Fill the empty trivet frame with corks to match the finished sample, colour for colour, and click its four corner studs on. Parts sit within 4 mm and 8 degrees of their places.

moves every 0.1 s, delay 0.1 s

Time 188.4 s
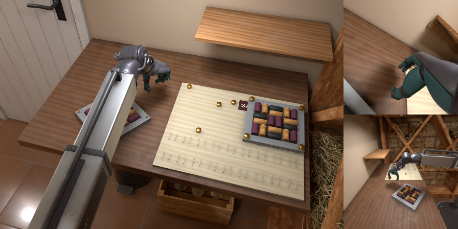C548 R485694463500600500560501580056t515512622i524585623m506582623r491531578l482532570e466646414

R550503519500490500500t500505500i500494500m500496500
R548505518501491500500t500505500i500496500m500498500
R543507516501491500500t500499500m500496500r500500499l501500500
R537509514501491499500t500496500m500499500l501500501
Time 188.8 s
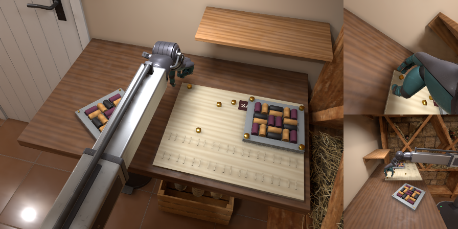C548 R509696471499600499547501588041t515519622i524575623m506575623r491531578l482532570e488647422

R525510509501493499500t500499500
R514509505501495500500t500504500
R505506502t500505499i500498500m500498499l500501500
R502502501t500501500i500499500m500501500
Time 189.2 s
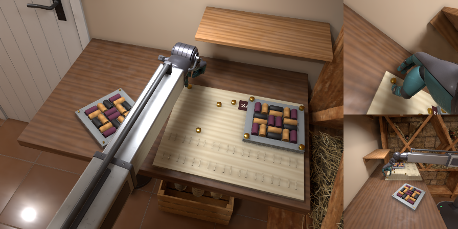C548 R518700475500600500537500593040t515519622i524574623m506574623r491531578l482532570e500650425

R500500500t500501500m500499500
Ri500501500m500501500l500500501
hold
Rm500501500
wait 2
R499500500
hold
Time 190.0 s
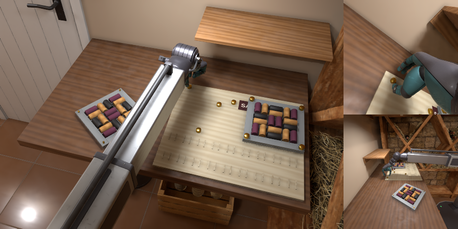C548 R518700475500600500538500593039t515521622i524574623m506574623r491531578l481532570e501651425

hold
hold
R501508500t500504500i500497500m500497500
R501516499t500507500i500494500m500494500
R501518499t500510500i500490500m500491500
